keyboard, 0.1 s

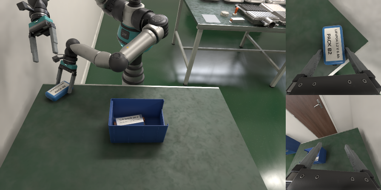R -327 408 617, 27 52 -81, -89 46 1, 80. L -372 715 780, -26 87 -43, -85 1 53, 79. Camera 737, 4 69 72, 100 -7 0

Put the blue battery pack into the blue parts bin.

L> f1
